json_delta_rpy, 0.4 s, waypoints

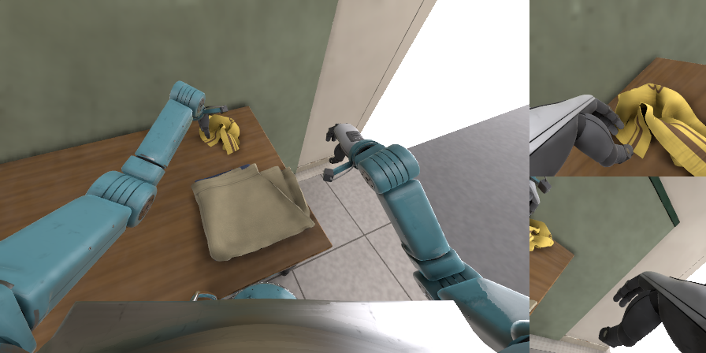R 518 -197 937, 42 0 -91, 91 0 42, 50, tips 15 14 125, 21 79 125, 4 80 125. L 685 223 859, 0 0 -100, -93 -37 0, 30, tips 15 -24 124, 21 -69 125, 4 -70 125. Base. Head 0 55. Camera 155 0 1314, 57 0 -82, 0 -100 0

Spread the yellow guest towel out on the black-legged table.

{"right": {"position": {"x": 0.1, "y": 0.0, "z": -0.1}, "thumb": {"thumb_x": 0.0, "thumb_y": -0.1, "thumb_z": 0.0}, "index": {"index_x": 0.0, "index_y": 0.1, "index_z": 0.0}, "middle": {"middle_x": 0.1, "middle_y": -0.6, "middle_z": -0.1}}, "left": {"position": {"x": 5.5, "y": 1.3, "z": -27.1}, "rotation": {"roll": -0.1, "pitch": 0.1, "yaw": 6.4}, "thumb": {"thumb_x": 0.2, "thumb_y": 0.1, "thumb_z": 0.0}, "index": {"index_x": 0.0, "index_y": -0.1, "index_z": 0.0}, "middle": {"middle_x": 0.0, "middle_y": -0.4, "middle_z": 0.0}}}
